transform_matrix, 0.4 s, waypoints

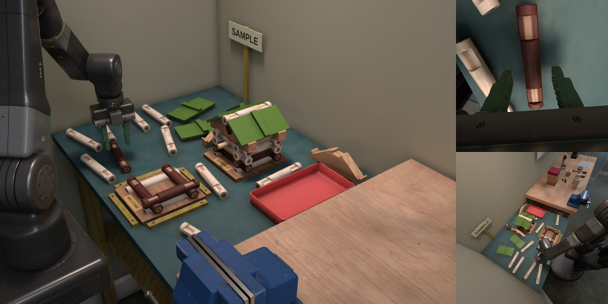R 378 228 58, 0 0 -100, 98 -21 0, 47. Base. Camera -93 -884 743, 52 67 -52, 79 -62 -1
matrix: 0.212 0.977 0.003 0.378 0.977 -0.212 0.001 0.228 0.001 0.003 -1.000 0.058; gripper: 0.047
base: 0.000 0.000 0.000

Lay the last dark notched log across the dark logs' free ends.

matrix: 0.214 0.977 0.003 0.378 0.977 -0.214 -0.001 0.228 -0.001 0.003 -1.000 0.016
